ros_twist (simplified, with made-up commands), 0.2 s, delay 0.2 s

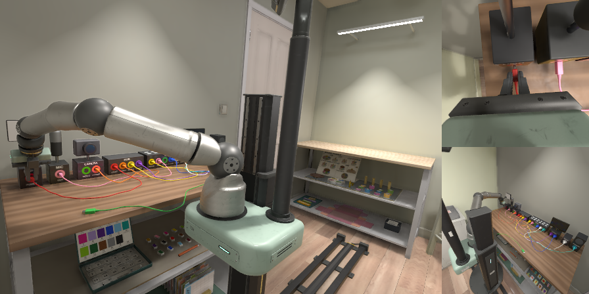R 459 -618 51, 0 -43 -90, -100 -1 0, 11. Base. Camera 554 492 364, -70 -70 -17, -71 70 6

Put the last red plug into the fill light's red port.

twist: {linear: {x: 0.000, y: -0.038, z: 0.004}, angular: {x: 0.02, y: -0.01, z: -0.01}}
gripper: {position: 0.000}
cmd_vel: {linear: {x: 0.000, y: 0.000}, angular: {z: 0.00}}
